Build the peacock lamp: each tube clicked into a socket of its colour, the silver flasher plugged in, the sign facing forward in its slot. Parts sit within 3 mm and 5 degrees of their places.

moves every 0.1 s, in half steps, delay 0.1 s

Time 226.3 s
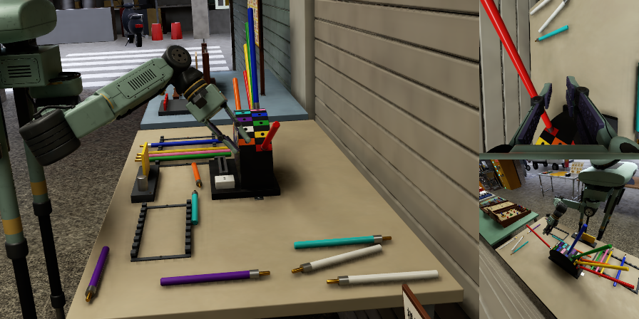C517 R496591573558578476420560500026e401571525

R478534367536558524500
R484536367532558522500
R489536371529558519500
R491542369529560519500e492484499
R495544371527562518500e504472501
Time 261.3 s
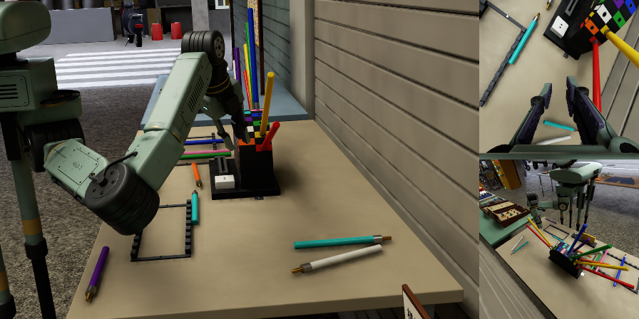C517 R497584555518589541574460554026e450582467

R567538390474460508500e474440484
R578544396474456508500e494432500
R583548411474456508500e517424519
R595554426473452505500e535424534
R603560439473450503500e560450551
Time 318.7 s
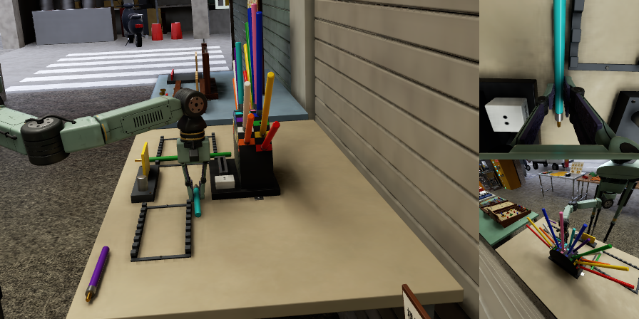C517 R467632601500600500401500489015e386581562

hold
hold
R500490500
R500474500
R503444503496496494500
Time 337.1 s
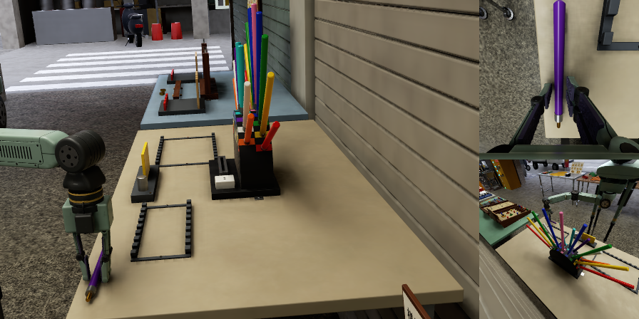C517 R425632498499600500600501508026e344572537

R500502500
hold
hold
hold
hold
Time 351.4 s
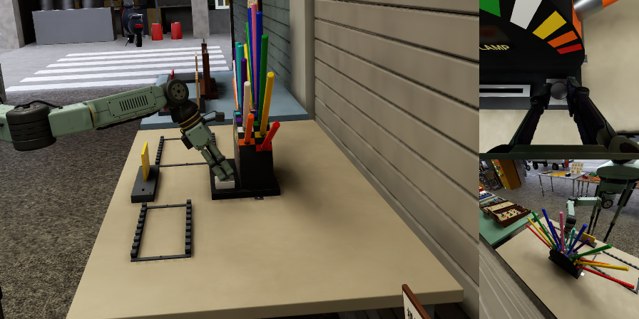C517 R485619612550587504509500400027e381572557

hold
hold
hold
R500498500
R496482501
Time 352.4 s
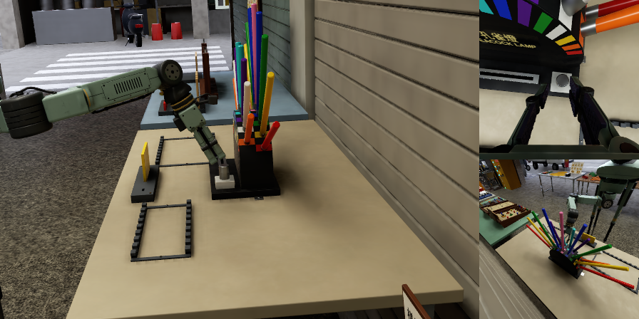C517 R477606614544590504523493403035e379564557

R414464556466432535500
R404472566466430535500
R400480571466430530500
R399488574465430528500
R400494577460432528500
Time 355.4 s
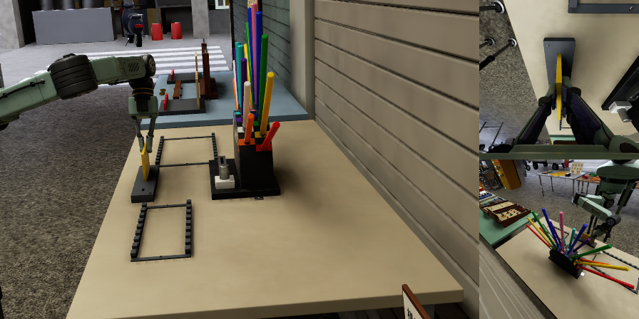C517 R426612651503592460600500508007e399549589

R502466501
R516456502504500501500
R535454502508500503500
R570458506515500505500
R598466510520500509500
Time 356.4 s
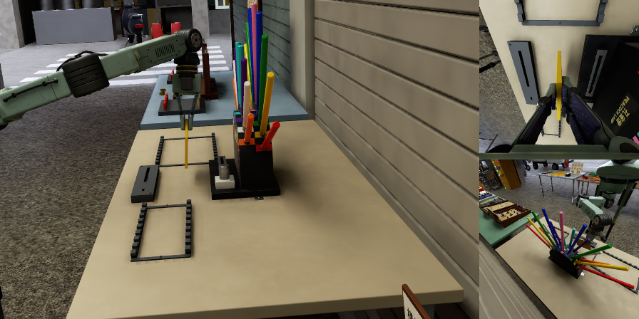C517 R461597654495597475599507509007e403550600

R612502508473500486500
R581508506477500487500
R550514503487500489500
R523518500492498493500
R508520501
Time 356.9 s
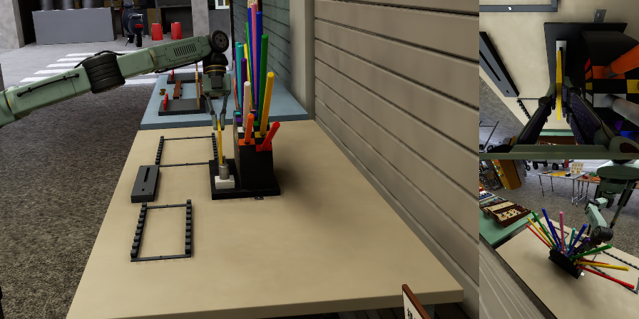C517 R482599655503592460600500508007e408553626

hold
R500506500
hold
hold
R499504502
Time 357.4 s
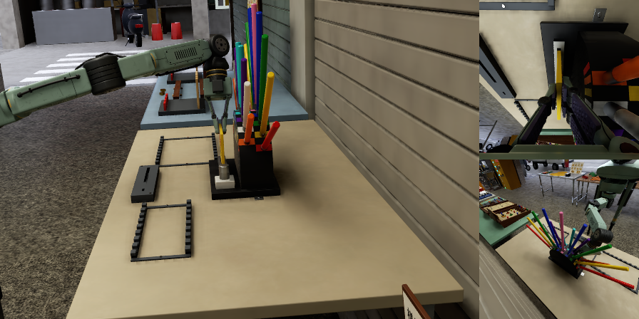C517 R482602655504591459600500509007e408554626

R499510502
R499512502
R500508500
R500508500
R500510500
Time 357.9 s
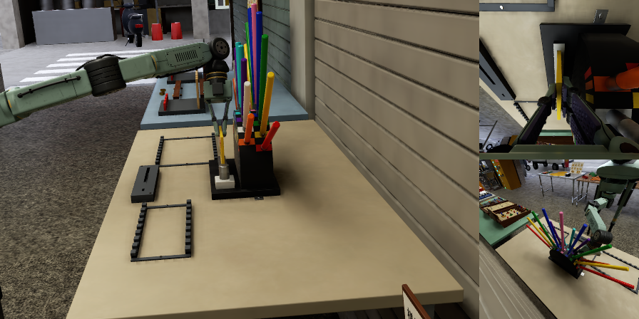C517 R482604656503591459600500509007e408555626

R500508500
hold
hold
R499508502
R499516502
R500516500
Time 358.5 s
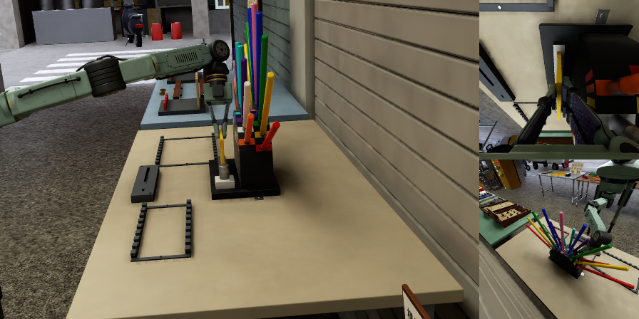C517 R482606656504591459600500509007e408556626

R500512500
R500506500
R500502500500500500511
hold
hold
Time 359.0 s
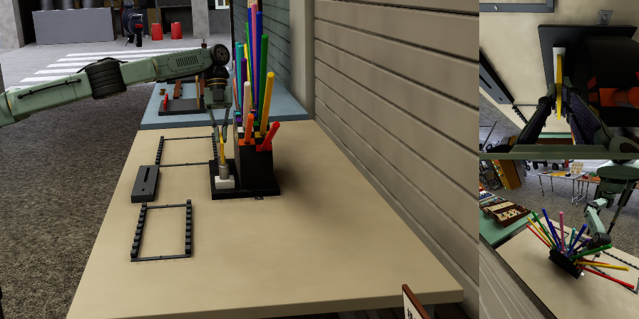C517 R482608656504591459600500509008e409558625

hold
R500498500
R500484500
R500468500503500499500
R492450499505498498500
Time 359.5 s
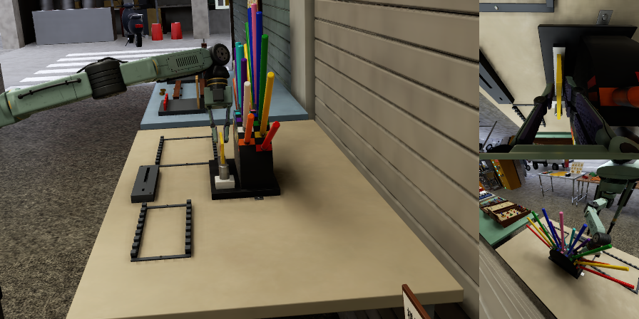C517 R482608656503591459600500509019e409557625

R482446496508494494500
R462458493509494493500
R443478492508496494500
R430496494499502502500
R429502496490508509500
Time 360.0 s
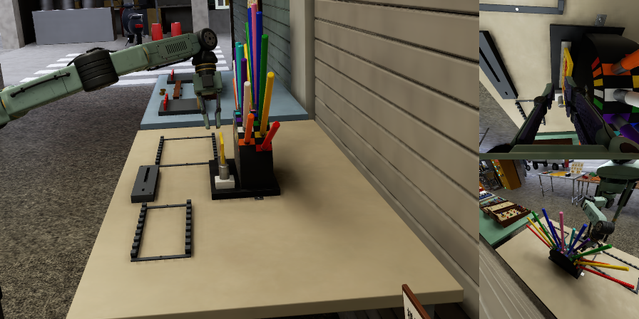C517 R475597655509593465599495512019e406549612

R448504498488508510500
R470500500
R485500499
hold
hold
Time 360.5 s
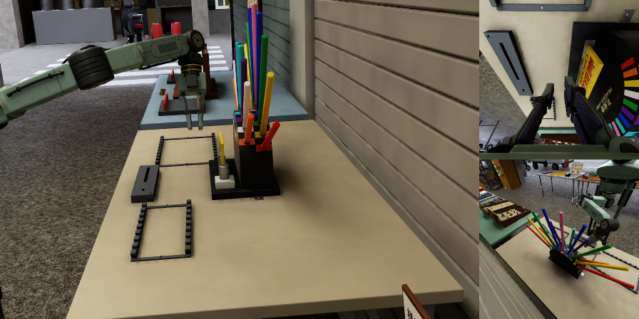C517 R463597654504591460600500509019e404547609

R502500501
hold
hold
hold
hold
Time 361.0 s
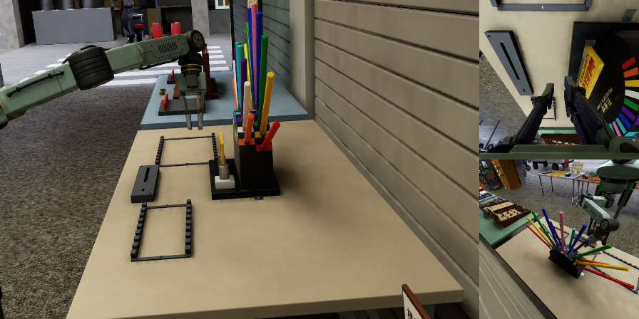C517 R463597654503591460600500508019e404547609

hold
hold
hold
hold
hold
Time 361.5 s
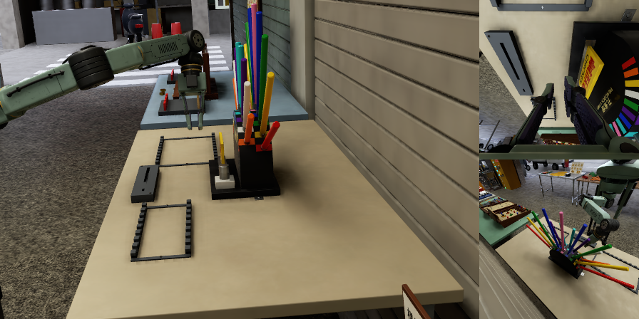C517 R463597654503591460600500508019e404547609

done
